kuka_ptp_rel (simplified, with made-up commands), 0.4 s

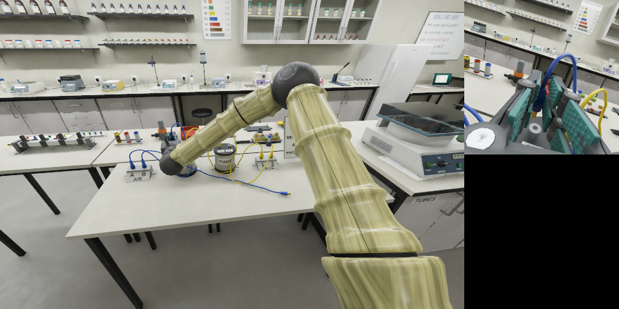R joints 120 17 44 103 14 74 130, 943 -24 222, 100 -7 -1, -7 -100 -1, 14. Torso joints 570. Base. Head -20 32. Camera 134 -31 601, 79 -30 -53, -35 -94 0

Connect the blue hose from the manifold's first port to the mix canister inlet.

PTP_REL {A1 -0.82, A2 -0.35, A3 -0.07, A4 -1.79, A5 0.34, A6 -0.63, A7 -0.35}
GRIP(0.0)
